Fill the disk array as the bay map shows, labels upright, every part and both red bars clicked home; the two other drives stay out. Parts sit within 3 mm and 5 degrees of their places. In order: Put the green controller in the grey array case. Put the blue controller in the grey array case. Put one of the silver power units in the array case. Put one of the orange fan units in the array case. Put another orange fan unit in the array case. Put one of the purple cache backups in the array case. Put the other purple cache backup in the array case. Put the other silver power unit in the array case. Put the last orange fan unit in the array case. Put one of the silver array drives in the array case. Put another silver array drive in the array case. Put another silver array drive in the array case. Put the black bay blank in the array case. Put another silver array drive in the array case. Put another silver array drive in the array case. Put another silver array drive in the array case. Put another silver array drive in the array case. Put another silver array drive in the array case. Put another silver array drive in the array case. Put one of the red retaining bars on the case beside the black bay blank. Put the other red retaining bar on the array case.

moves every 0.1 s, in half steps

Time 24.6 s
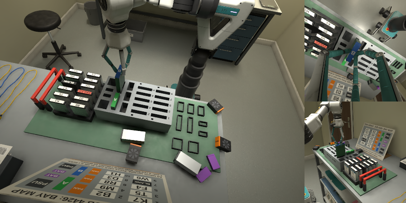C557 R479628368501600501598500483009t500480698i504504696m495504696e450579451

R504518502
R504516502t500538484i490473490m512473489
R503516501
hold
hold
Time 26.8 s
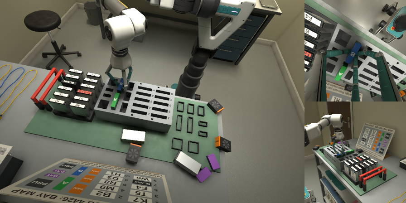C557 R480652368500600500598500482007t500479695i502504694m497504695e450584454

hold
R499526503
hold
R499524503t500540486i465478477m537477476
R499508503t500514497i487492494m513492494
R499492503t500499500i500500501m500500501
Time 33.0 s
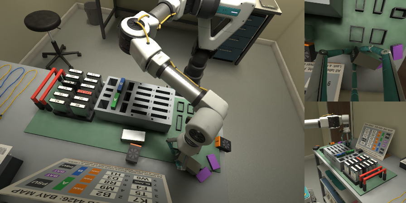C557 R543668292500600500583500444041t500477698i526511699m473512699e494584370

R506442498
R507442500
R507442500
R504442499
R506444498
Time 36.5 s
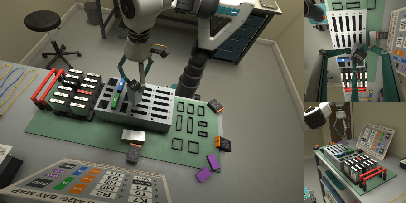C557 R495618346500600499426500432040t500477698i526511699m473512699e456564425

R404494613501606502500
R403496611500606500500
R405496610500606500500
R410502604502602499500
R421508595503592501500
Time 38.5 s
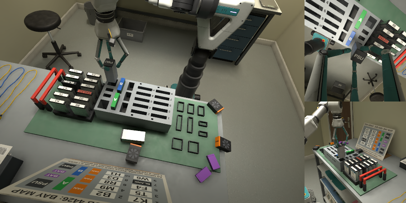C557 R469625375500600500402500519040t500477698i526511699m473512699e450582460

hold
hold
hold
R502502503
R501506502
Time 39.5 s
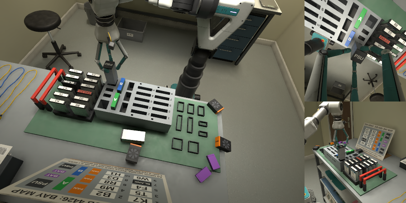C557 R469628375500600500402500519040t500477698i526511699m473512699e450583461

R503510501
R504514502
R504516502
R508518502
R510516501
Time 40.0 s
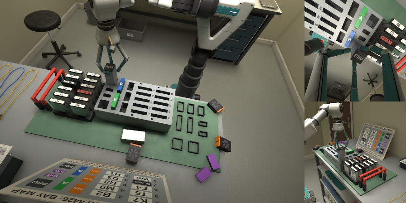C557 R469632375500600500402500519040t500477698i526511699m473512699e450584461

R510510501
hold
hold
hold
R504506502
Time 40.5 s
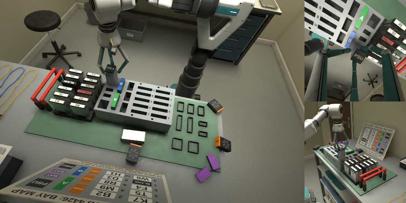C557 R470634375500600500402500519040t500477698i526511699m473512699e450584462

R504516502
R504536502
R503550501
R503554501
R503546501
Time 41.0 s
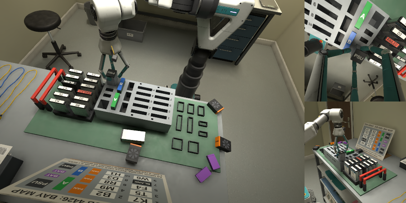C557 R470642375500600500402500519040t500477698i526511699m473512699e451585463

R504528502t500497501i493500499m507500499
Rt500492502i499504500m501503500
Rt500489502i503506501m498505501
Ri503505500m497505500
R501498502i503503500
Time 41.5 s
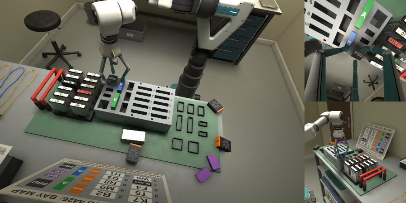C557 R470645375500600500402500519054t500466700i529517700m471517699e451586464

R501498502
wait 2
Rm500499500
hold
R503490501
R504484502t500503500i498498500m502499500
R506484501t500509500i493496500m507497500
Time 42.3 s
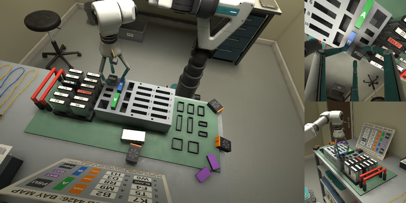C557 R470644375500600500402500519055t500467700i530517700m470517699e451586464

R507488503t500512500i490494500m510495500
R507494503t500512500i489494500m510494500
Rt500505500i491495500m509495500
R504500502t500504500i495497500m504498500
R504500502t500501500i499500500m500501500
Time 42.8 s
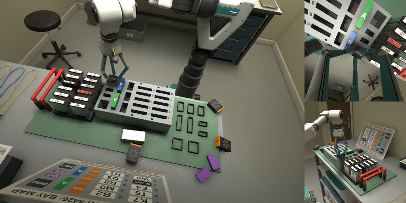C557 R470643375500600500402500519026t500480700i516509700m483510699e451585463

Rt500506498i495497498m504497498
R504500502t500501500i499500500m502499500
Rt500503499i496498499m503498499
R503500501t500505499i493496498m507496499
R503504501t500499501i501500501m500500501
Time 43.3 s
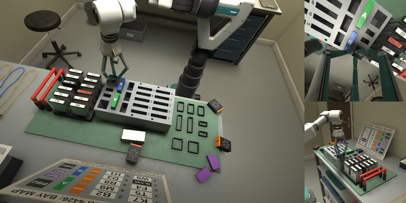C557 R471644375500600500402500519016t500486698i512507698m487508698e451586464

R503508501t500497501
R503516501
R501520502
R502522503i501501500
R502526503
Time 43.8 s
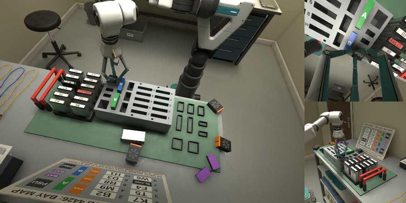C557 R471645375499600499402499519020t500483699i514507699m486508698e451586464

R502526503m499502501
Ri502502501m499501502
Ri502502502
hold
Ri502503503m498502503
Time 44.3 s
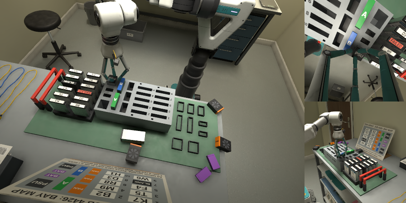C557 R470646375499600499402499519021t500483699i514508698m486508697e451586464

Rm498502504
R504520502t500497500i506505503m495504504
R502510503i507506504m494504504
R502498503t500497500i508506504m493505504
R501488502i508506504m492505505
R503478501t500498500i510507503m489506504
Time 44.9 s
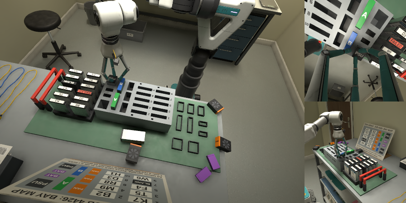C557 R471645375500600500402500519029t500479699i519511701m483510701e451586464

R511468498500496500500t500493500i515509502m484509503
R523460492500490500500t500487500i512507499m483509500
R554464477500470500500t500484500i511505498m488506497
R582474461500446500500t500486500i508503498m493504497
R608486446500426500500i504502499m498501498
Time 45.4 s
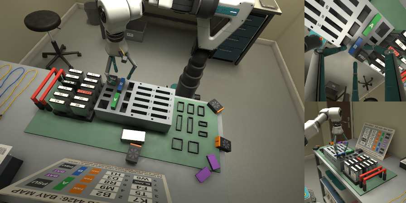C557 R478640371500600500400500501069t500460700i536520700m464521700e450583458

R623492439500414500500
R630496436500408500500e507464390
R634498434498406501500e515458383
R634498434498404501500
R634498434498404501500
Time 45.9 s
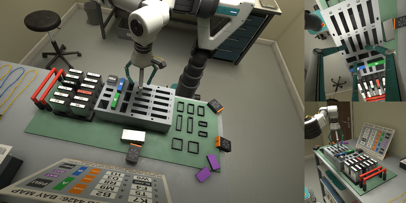C557 R503639358499600499418499443071t500458700i536521700m464521700e452575436

R634498434500404500500
R632498435500406500500
R633498433500406500500e551476376
R633498433500406500500e559476378
R634500434498404501500
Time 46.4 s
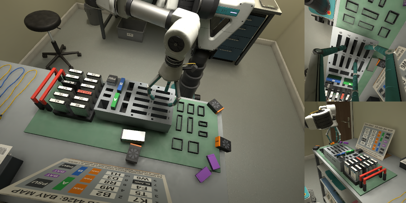C557 R528639344499600499468499405071t500458700i536521700m464521700e461569410

R634498434498404501500
R634498434498404501500
R634498434500406500500
R634498434500406500500e593498397
R632498435498404501500e595500404
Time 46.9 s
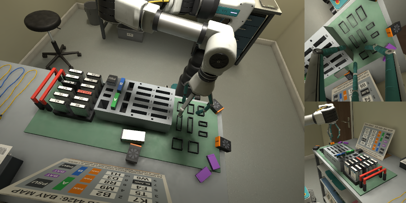C557 R550639332499600499525499403071t500458700i536521700m464521700e477567386

R632498435498404501500
R632500435498404501500
R633500433498404501500e613506421
R632502435499404503500
R622516442499406503500
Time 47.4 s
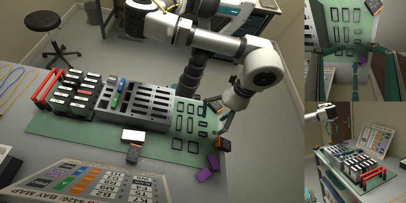C557 R578639317499600498582500443071t500458700i536521700m464521700e499567369

R608538449499414503500
R579570460498438501500
R552594473
R528598489e521556484
R514590496e506550491
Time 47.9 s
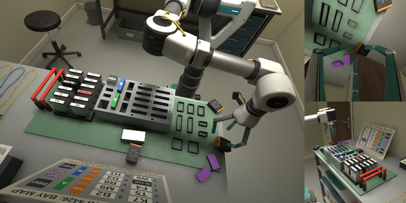C557 R591654311499600497596501473071t500458700i536521700m464521700e513576361

R504564499e499536496
R503540501e499522498
hold
R502508503
hold
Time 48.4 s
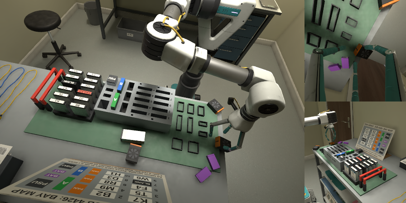C557 R591661310499600497596500473071t500458700i536521700m464521700e514580360

hold
hold
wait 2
R504512502
R505528504498498501500
R505538504
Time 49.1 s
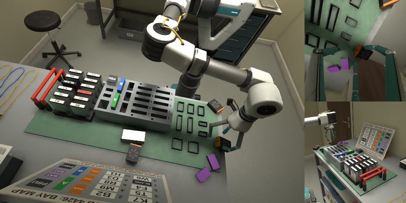C557 R591664311499600497596500473071t500458700i536521700m464521700e514581360

R504538502
R503534501
R503532501
R502528503
R501524502t500503500i498498500m503498500
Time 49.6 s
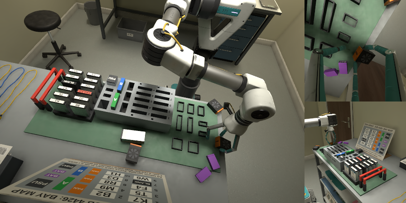C557 R591671311498600496596500474071t500458700i536521700m464521700e514585360

R501516502t500508500i493495500m507496500
Rt500512500i490494500m510494500
R503504501t500503499i496498499m503498499
Rt500501499i497499499m503498499
Rt500499500
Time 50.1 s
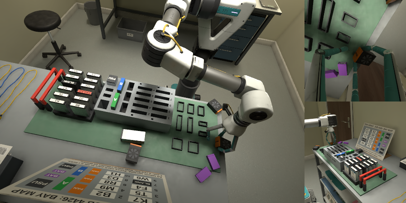C557 R591672311499600496596500474056t500467699i530517699m470517699e514586360

hold
Ri497499500
hold
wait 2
R502494503
R502488503
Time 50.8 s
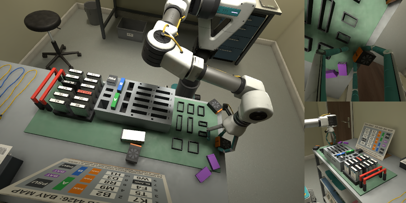C557 R591672311499600496596500474055t500467699i530517699m470516699e514586360

R504478502
R504466499502500499500
R506456498
R506450498504500499500e504472499
R506448498
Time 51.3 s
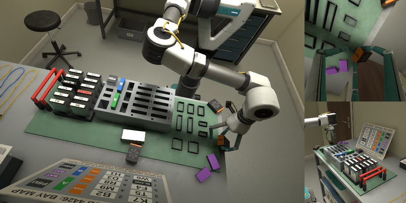C557 R592666310499600497596500474055t500467699i530517700m470516699e514584360

R507448500504500499500
R507450500
R507454500
R506464501502500499500
R504472499
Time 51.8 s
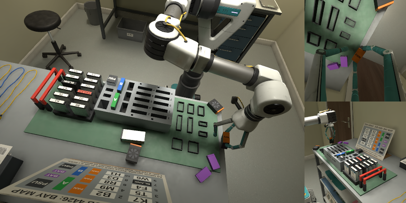C557 R593657310500600499596500474055t500467699i530517700m470516699e515579360

R503482501502500499500
hold
hold
hold
hold
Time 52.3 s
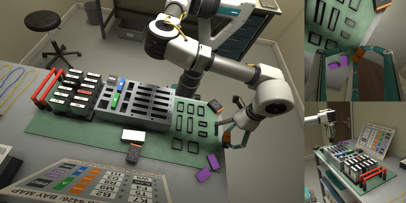C557 R593656310500600500596500474055t500467699i530517700m470516699e516578360

hold
R501486502t500501499i496499499m504499499
R501470502t500502499i495498499m505498499
R501438502
R501412504e501454504
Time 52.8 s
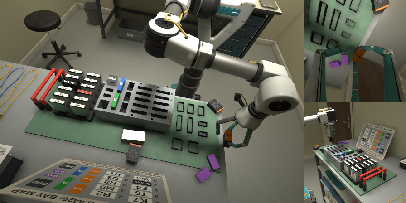C557 R593651310500600500596500474053t500469698i530516699m470515699e515576360

R491386508e495438510
R479376516500504500500
R460384526501524497500
R444404539499548496500
R423430547500574493500
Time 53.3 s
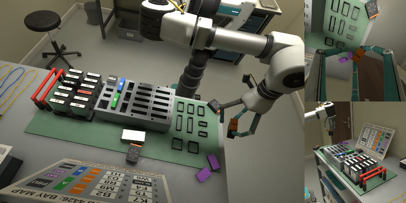C557 R586630314502600499592498460053t500469698i530516699m470515699e510565364

R412450555502592492500e398470559
R398470564503602491500e382480575
R389484568505606490500e377488585
R382494572507606488500e374496596
R379496574507606488500
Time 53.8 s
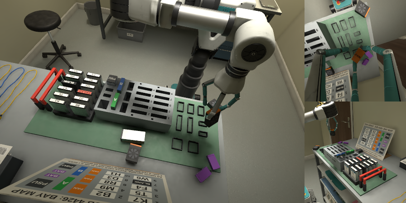C557 R566625326508600498546494412053t500469698i530516699m470515699e488561378

R380498576508606487500
R380496576510608486500
R380498576513608487500
R380498576513606487500
R380498576515606486500
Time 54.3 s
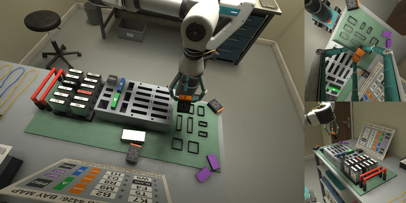C557 R542625340515599496476500403053t500469698i530516699m470515699e466564402

R380498576516606485500e424528647
R380498576519606485500
R380498576519604485500
R382496575522604486500
R379498574522604486500
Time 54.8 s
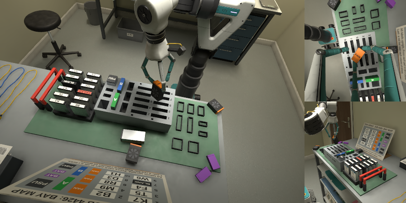C557 R519625355523597494420515442053t500469698i530516699m470515699e453570430

R379498574523604485500
R381500573525602484500
R388502570526598485500
R402510562525588486500
R428522547518562491500
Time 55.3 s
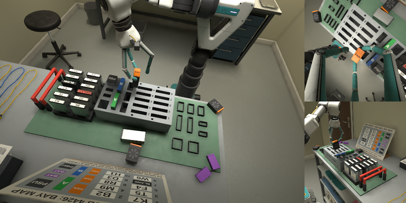C557 R499626367529596493404529501053t500469698i530516699m470515699e450580455

R454532532
R478530517504514499500
R493520507
R499510503
R502504503
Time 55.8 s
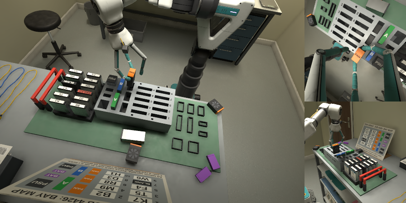C557 R493631370530595493406531517053t500469698i530516699m470515699e450584462

R502502503
hold
R503500501
hold
hold
hold
